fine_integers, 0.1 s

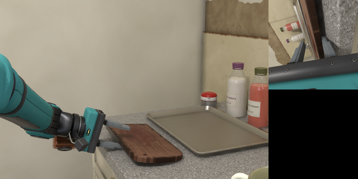R 395 383 37, 94 0 -34, -34 0 -94, 44. Camera 124 -503 387, 32 92 -23, 94 -34 -2
39525,38289,3674,-14585,14622,-10271,4446

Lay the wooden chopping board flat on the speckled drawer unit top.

37919,38248,3857,-14589,14635,-10259,5946
